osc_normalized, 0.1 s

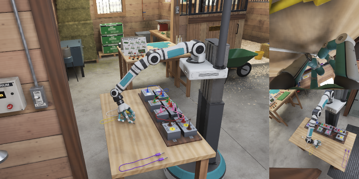R 619 217 -8, -40 43 -81, -54 60 59, 49, tips 0 28 100, 26 -8 109, 20 28 147, -21 28 147, -26 -8 108. Base. Camera 559 1564 891, 0 -91 -42, -100 2 -5

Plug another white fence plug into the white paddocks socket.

[0.000, 0.000, 0.000, 0.000, 0.000, 0.000, 0.46, 0.000, 0.000, 0.000, 0.000, 0.000, 0.000, -0.009, -0.012, 0.003, 0.009, -0.016, 0.003, 0.000, 0.000, 0.000, 0.000, 0.000, 0.000]
